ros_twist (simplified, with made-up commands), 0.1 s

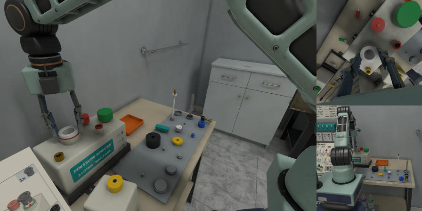R 638 132 952, -1 0 -100, -57 -82 0, 52. Base. Camera 224 315 1232, 44 -76 -47, -86 -51 3

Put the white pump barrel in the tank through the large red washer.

twist: {linear: {x: 0.000, y: 0.000, z: 0.000}, angular: {x: 0.00, y: 0.00, z: 0.00}}
gripper: {position: 0.064}
cmd_vel: {linear: {x: 0.000, y: 0.000}, angular: {z: 0.00}}
